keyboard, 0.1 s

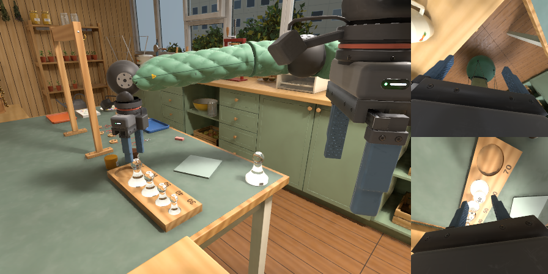R -203 290 621, 0 100 0, 24 0 97, 52. L 160 138 244, 0 100 0, 24 0 97, 110. Camera 406, 0 36 93, 100 1 0

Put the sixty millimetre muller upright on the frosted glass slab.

R> f8
